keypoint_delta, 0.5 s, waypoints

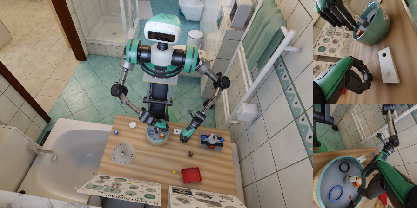R 66 1107 573, 9 96 -26, 93 1 36, 40, tips 15 19 125, 24 75 126, 6 74 125, -10 41 66, -22 40 59. L 254 1190 551, 12 96 -26, 91 0 42, 24, tips 15 -26 124, 24 -65 125, 6 -66 125, -10 -40 62, -21 -40 56. Base. Camera 1220, 3 81 59, 100 -3 0

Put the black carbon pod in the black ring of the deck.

R440459527466498516483499471t500499500i500500500m500500500r500500500l500500500 L428430539476499483498499507t500489498i499505499m500505498r500499496l500498496 B500500500
